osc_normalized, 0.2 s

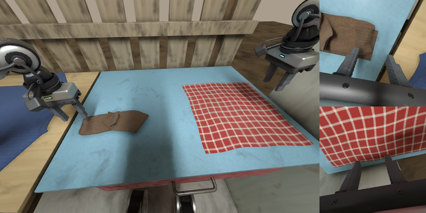R 483 -393 276, 3 -24 -97, 99 12 0, 46. L 353 321 200, 1 -3 -100, -24 97 -3, 54. Base. Head 3 46. Camera 121 4 505, 69 4 -72, 5 -100 0

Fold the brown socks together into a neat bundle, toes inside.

[0.000, 0.000, 0.000, 0.000, 0.000, 0.000, 0.16, -0.016, -0.056, -0.084, 0.000, 0.001, 0.042, 0.02, 0.000, 0.000, 0.000, 0.000, 0.000]
